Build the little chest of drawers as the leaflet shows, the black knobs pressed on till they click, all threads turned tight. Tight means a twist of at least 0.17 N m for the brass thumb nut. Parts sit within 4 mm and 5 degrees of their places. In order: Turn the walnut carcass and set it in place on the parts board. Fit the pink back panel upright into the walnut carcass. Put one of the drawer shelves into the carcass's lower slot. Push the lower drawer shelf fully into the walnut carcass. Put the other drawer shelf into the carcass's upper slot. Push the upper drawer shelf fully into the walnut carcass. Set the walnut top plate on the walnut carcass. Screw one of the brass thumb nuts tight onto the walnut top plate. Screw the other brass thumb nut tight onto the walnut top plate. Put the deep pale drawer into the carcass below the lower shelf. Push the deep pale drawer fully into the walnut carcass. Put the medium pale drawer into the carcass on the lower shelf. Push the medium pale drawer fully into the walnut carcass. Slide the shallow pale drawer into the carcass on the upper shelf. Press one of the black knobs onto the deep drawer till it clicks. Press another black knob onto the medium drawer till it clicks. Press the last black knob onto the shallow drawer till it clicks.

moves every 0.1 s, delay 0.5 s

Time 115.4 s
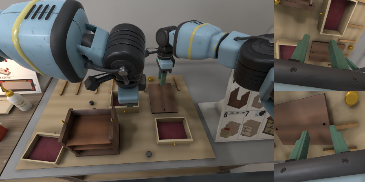C550 R529615362501599483494517598042e569545307 L497589315498597525496474597040e421526298 E497550

L529532511505500500500
L515542507504500500500e521522497
L505541504503500500500e511520498
L501531502e505516499
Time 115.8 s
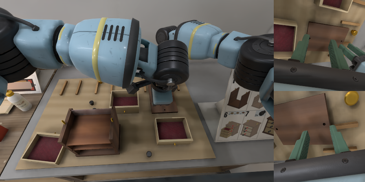C550 R529615362501599483494517598042e569545307 L519596322498594534496466594040e444531300 E497550

L500518501502500499500
L499508500
hold
R500500500
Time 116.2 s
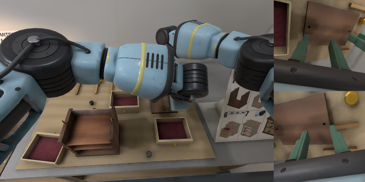C550 R529615362501599483494517598042e569545307 L532610327497591540496460591040e459540298 E497550

hold
R500503500 L500502500
R500507500 L500506501
R499512501 L500513502499501500500
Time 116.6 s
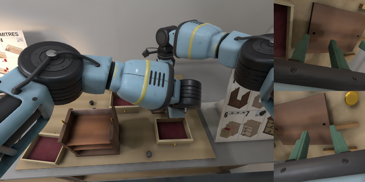C550 R529615362501599483494517598042e569545307 L532619327498590543496457590040e461545298 E497550

R499518502 L500518502
R499518501 L499517502
R500513499 L500513503
R500507498e500499499 L500506505
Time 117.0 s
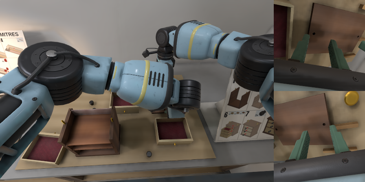C550 R529616362501599483494517598042e569545307 L532620327498590543495457590040e461545298 E497550

R500504495 L500502505
R500501493 L499500507
R501501492 L499500508
R500501491 L498500510
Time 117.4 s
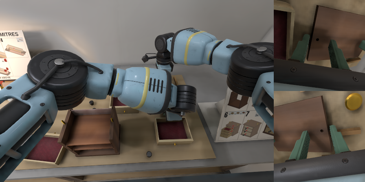C550 R529623362500598483494517598042e567550307 L532627328498591542496458591040e462549298 E497550

hold
hold
R499502492 L498498510
R499492492496500500500 L497488509
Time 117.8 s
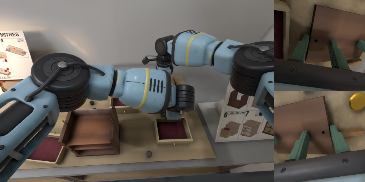C550 R529624361500599484495516599044e569549307 L533628329498591541497459591041e462550297 E497550

R498482491496501500500 L495477508504501500500
R495475489497504500500 L490470505504504500500
R491474485496506500500 L484469502503506500500
R490473483496508501500 L481467501503507500500
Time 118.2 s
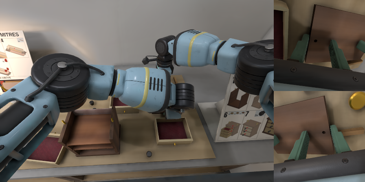C550 R529624361500599486495514599044e571548307 L533628330498592539497461592042e462551297 E497550

R489472483496509501500e507482498 L480467500503508501500
R489472482496509501500e504481499 L481467500503509501500
R488472482496508501500e502482499 L481466499503509500500
R487472482495508501500 L481466499503508500500
